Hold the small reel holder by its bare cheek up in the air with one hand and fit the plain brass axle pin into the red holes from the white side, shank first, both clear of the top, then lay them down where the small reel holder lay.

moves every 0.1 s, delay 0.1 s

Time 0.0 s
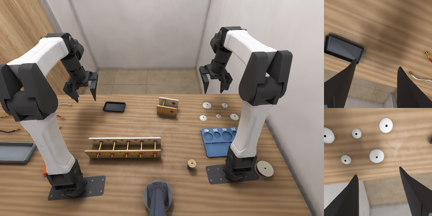C552 R560635376499600499400499491075 L413635363501600499400501491075

hold
L505500501499498499500
L512501502499496499495
L522500503498491498500
L533500504497486497495
L542501503496482497500
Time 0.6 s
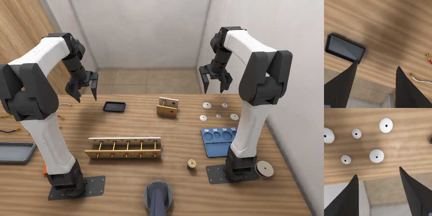C552 R560635376499600499400499491075 L416635363502600498401502486070

L547502502496480497496
L549502501495478497500
L550500502495478496496
L550499504496477496500
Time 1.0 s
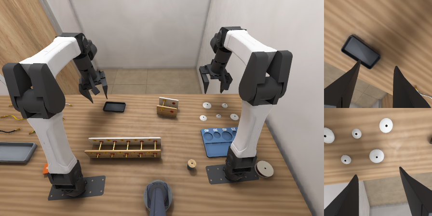C552 R560635376499600499400499491075 L431635364506600495407504465061

L551500505497478496495
L552501504497478497500
L554502504496478497496
L553502504496478496500
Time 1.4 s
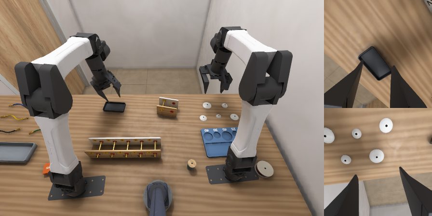C552 R560635376499600499400499491075 L449635365512599494421505439048

L552502504496478496496
L551502503496477496500
L551502501496477496495
L552502500496478496500
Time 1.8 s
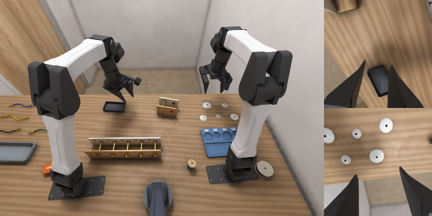C552 R560635376499600499400499491075 L464635365517598493438505422044

L552504499495478497496
L551505499494478497500
L549505500494479497500
L542504502496482497500
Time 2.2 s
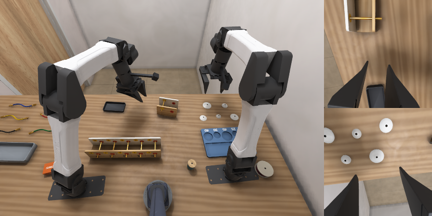C552 R560635376499600499400499491075 L481635366522597494460503408035

L533501503498487497500
L523499503499492498500
hold
L508500502
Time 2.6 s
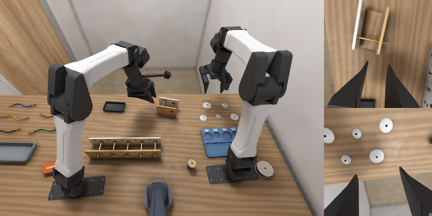C552 R560635376499600499400499491075 L492636366525597494477500403035

hold
hold
L505504500500501498500
L505508497501502498500
L506517495502504497500
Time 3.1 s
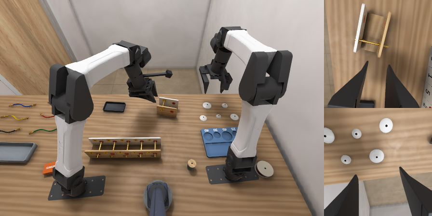C552 R560635376499600499400499491075 L494635366526596495478501402035

L506527492501505497495
L508531493
L509532495500502498500
L508528496499501499500
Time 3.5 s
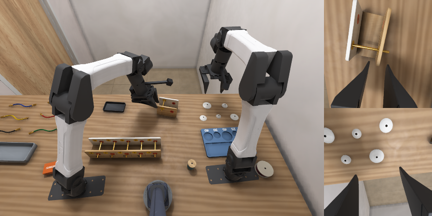C552 R560635376499600499400499491075 L495646365528596495474502403030

L506525497
L503521496498500501500
L502516495498500501497
L501512496497500501497
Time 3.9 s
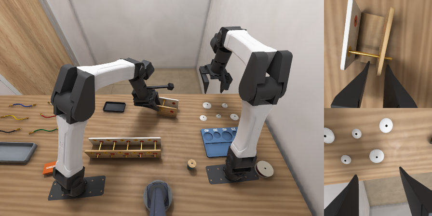C552 R560635376499600499400499491075 L497651365528596496474504403030

L501510497498500501473
hold
hold
hold
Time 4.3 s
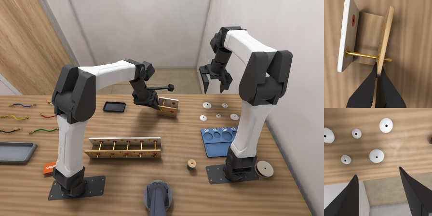C552 R560635376499600499400499491075 L497652364528596495474503403005

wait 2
R496497498501499502500 L501494498500500500500
R491494495502498504493 L502481499501500499500
R484490490503498508500 L501471498503501499500
R476486484503497512491 L502463499506502499500
R467481478504497517500 L501458498510505499500
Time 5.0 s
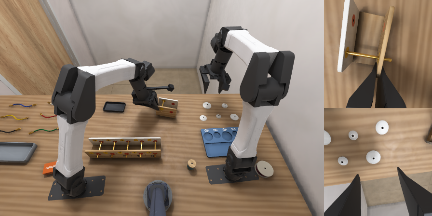C552 R557634375494600500401494490059 L496650363526596493474501404005

R462478474504497520492 L500458496514507499500
R459476472504497522500 L499463492518509499500
R459475471503497523492 L497469487520511500500
R459476471503497523500 L496477483521513501500
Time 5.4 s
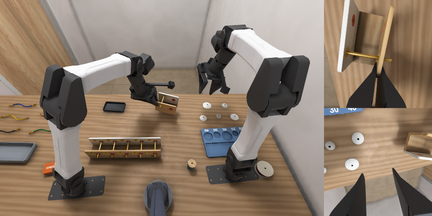C552 R545627367472596503405472486043 L495639361525597506466514407005

R460476471503497523491 L496481483521513502500
R460475470504497523500 L497482484522513501500
R460474469504497523492 L496479485523513501500
R460475468503496523500 L496478486523513501500
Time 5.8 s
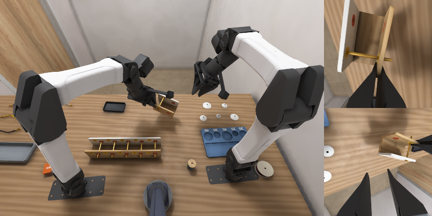C552 R532619357448585505416449481026 L493635355523595523452532418005

R459477467503496522495 L497477487523513500500
R459480467503496522500 L498478486523513500500
R459483468503497521500 L498478485523513500500
R461487471502497518500 L498478485523513501500
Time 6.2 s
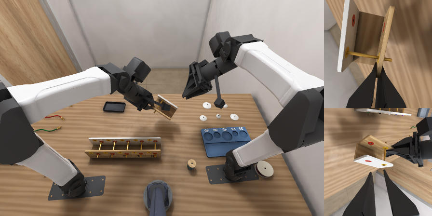C552 R517611346426567506434429475021 L490629349525587544438549438005

R465491475501497515500 L498478485523513501500
R473495480501498511500 L498479486523512500500
R481497485500498508500 L497479487523512500500
R489498489500499505500 L498480488521511500500
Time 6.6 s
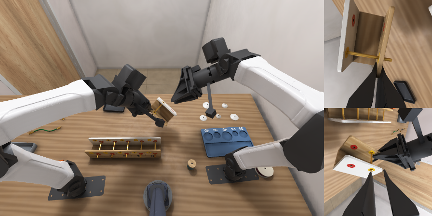C552 R508609340418556505445421473021 L489625344529577557429557458005

L499480490519510500500
L500483492515508499500
L501485495512505498500
L502488498508503497500
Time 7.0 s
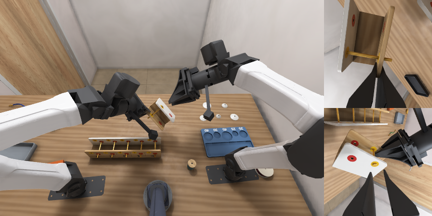C552 R506609339416554505447420473021 L487622340533567566424560477005

hold
hold
hold
R493504500500499499500
R488509503500499497500
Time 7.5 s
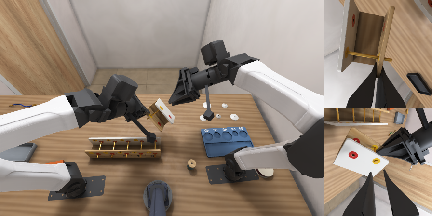C552 R506609339416554505447420473021 L487621339534566567423561480005

R483515504499499495500
R481516503498499494500
R482514501498499496500
R486511499499499497500
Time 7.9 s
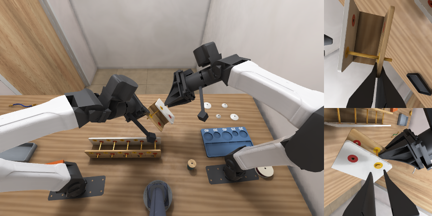C552 R502613339419558503443422473021 L487621339534566567423561480005

R490507499500500499500
R493506499
R495506499
hold
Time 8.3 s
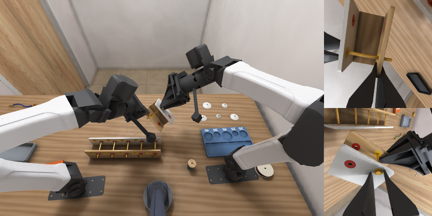C552 R499615338420560502442423473021 L486621339534566567423560480005

hold
hold
R497505499499500499495
hold
R498504499499500500495
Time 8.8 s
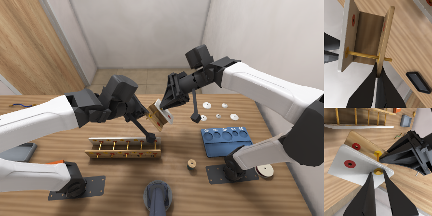C552 R498615338420560502442423473016 L486622339533566567422559480005

hold
R498504499499499500497
hold
R498505499499500499497 L507488503
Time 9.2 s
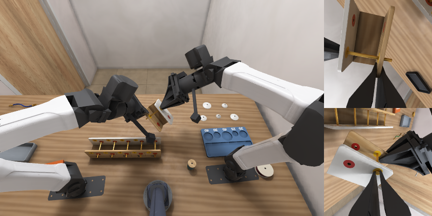C552 R498615338420559502442423473008 L486622339533566567422559480005

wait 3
R501499500500500500500
R503494501501500501500
R508489502
R512485503
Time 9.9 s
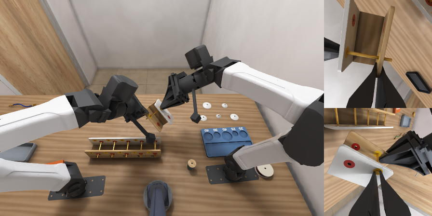C552 R499615339420560503442423473007 L486622339533566567422559480005

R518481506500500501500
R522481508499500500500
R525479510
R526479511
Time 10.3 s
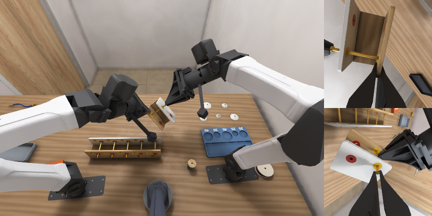C552 R504611340420560502442423473007 L488620339536564568424562482005

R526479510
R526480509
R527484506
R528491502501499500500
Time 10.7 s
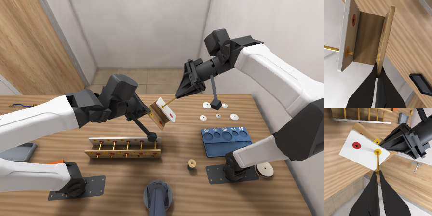C552 R513604343420560502441423474007 L488620339536564568424562482005

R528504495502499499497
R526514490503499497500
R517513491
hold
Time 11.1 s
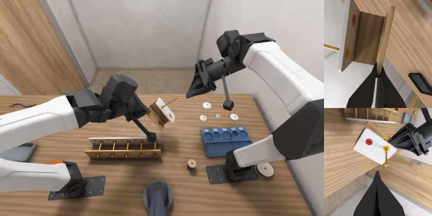C552 R522606342422562503440425472000 L487621339535564568423561481005

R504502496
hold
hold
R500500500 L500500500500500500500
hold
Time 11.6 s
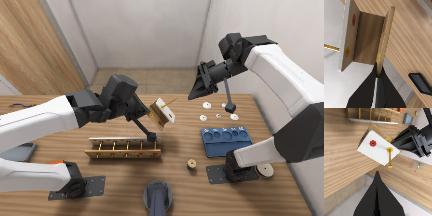C552 R523607341422562503440426471000 L487621339535564568423561481005

hold
hold
hold
R495500501499500502510
R490499503497499505518
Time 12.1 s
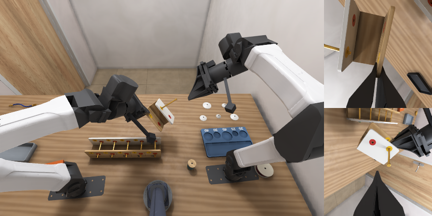C552 R523607341422562503440426471000 L487621339534566567422560481005

R485498505495499509500
R482499505494499511506
R483499504494499510500
R487499503495499509500
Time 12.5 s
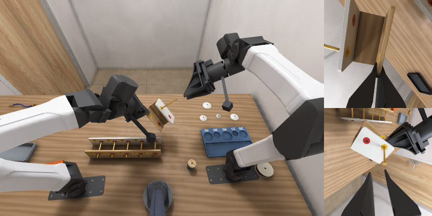C552 R518606343416555500447419474024 L487621339534566567422560481005

R491499501
hold
R497501499
hold
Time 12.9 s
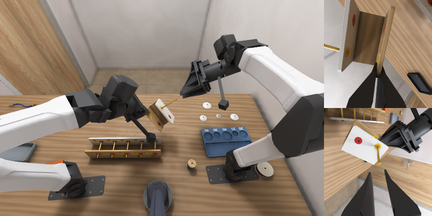C552 R516605344414550499451416475024 L487621339534566567422560481005

hold
R497502498500500501500
R495503497501500500497
R492503495
R489503493501500500500
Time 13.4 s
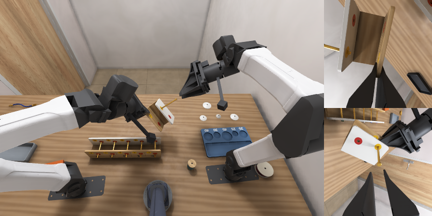C552 R515606344414550499451416475021 L487621339534566567422560481005

R489504493
R491504494501501501500
R494503496
hold
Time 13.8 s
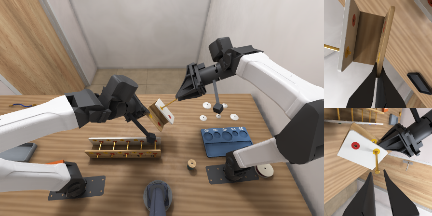C552 R512607342413549500452416475021 L487621339534566567422560481005

hold
hold
R499503499
R498505498
hold
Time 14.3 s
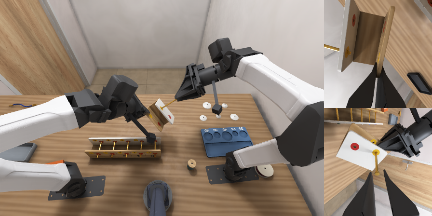C552 R511607342413549500452416475021 L487621339534566567422560481005

hold
hold
R499501500500500499495
hold
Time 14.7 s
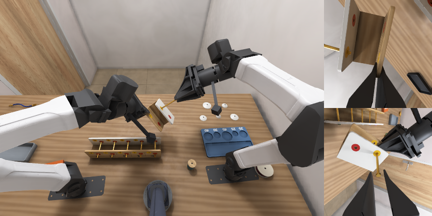C552 R511608341413549500452416475019 L487621339534566567422560481005

R500501500500500499495
hold
R500501500500500500497
hold
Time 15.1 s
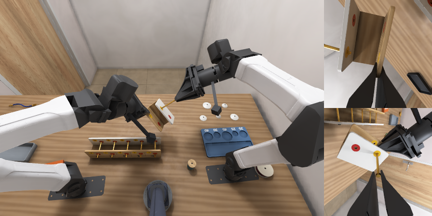C552 R511608341413549500452416475008 L487621339534566567422560481005

R499501499501500499497
hold
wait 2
R500499501501500498500
R500498501501499495500
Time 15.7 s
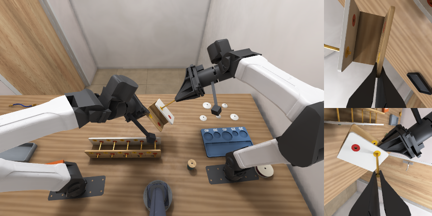C552 R511608341413550500452416475008 L486622339534566567422560481005

R501495501502499492500
R502493502502499491500
R505493504502500492500
R509492506501500494500
